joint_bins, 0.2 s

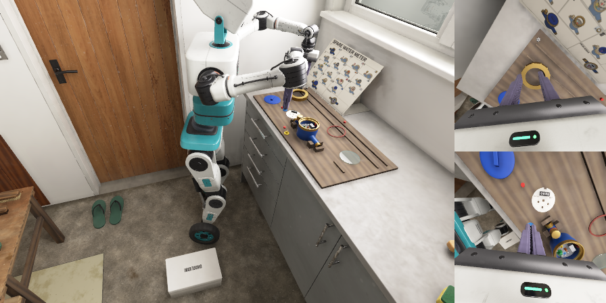R joints 109 9 -102 97 -73 79 16, 395 23 1011, 1 1 -100, 93 -37 1, 3. L joints 106 51 -103 90 -80 90 -72, 500 304 1023, 0 0 -100, 95 -33 0, 44. Torso joints 399. Base. Camera 179 -1122 1719, -5 74 -67, 100 8 2

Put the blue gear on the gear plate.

131 149 131 124 131 140 100 0 128 128 128 128 128 128 128 88 128 128 128 128
